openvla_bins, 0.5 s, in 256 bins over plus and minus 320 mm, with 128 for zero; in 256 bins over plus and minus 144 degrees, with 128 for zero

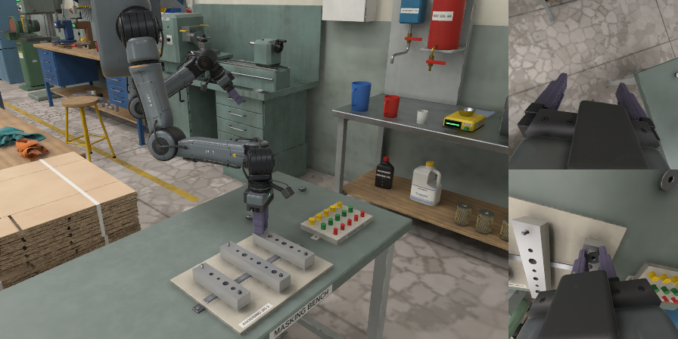R 19 168 1244, 2 92 39, 35 -37 86, 24. L -78 -314 1870, 56 69 46, 28 37 -89, 94. Base. Camera 1526, -2 -92 -39

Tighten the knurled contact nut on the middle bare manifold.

128 128 128 129 155 139 105 128 128 128 128 128 128 255 128 128 128
